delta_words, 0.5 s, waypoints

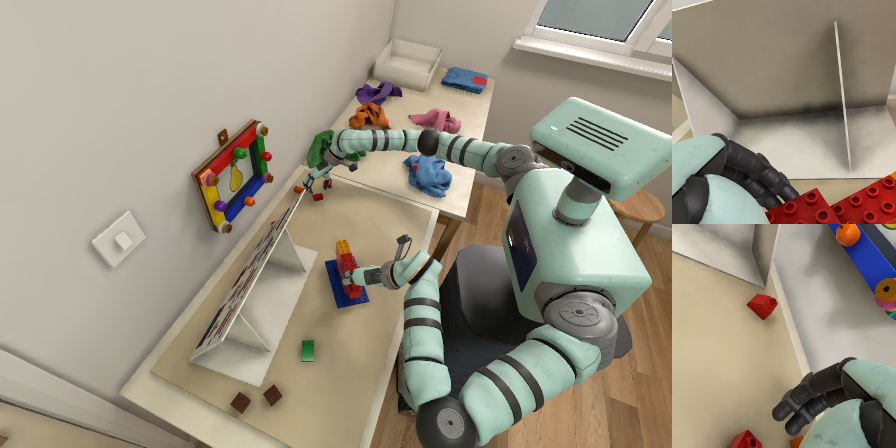R -14 810 849, 0 100 0, -93 0 -36, 41, tips 12 12 105, 18 66 105, 3 66 105. L 98 729 447, -12 86 49, 97 0 24, 26, tips 13 -20 104, 17 -59 105, 3 -59 105. Base. Camera 868, 5 76 65, 100 -6 0

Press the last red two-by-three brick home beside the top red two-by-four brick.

R right 0 close 1t500499500i499499500 L down 10 away 1 ccw 1 close 15t502480494i500514496m500507498 B500500500
